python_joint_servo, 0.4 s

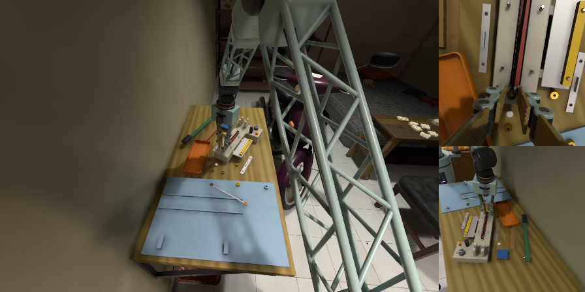R joints -18 45 96 4 41 40, 793 259 101, -6 3 -100, -44 -90 0, 23. Torso joints 145. Camera 63 217 760, 73 6 -68, 9 -100 0
arm.servo_j([-0.306, 0.790, 1.680, 0.075, 0.719, 0.706])
arm.gripper.move(0.023)
torso.move(0.145)

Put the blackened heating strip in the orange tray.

arm.servo_j([-0.261, 0.841, 1.565, 0.066, 0.786, 0.671])
arm.gripper.move(0.014)
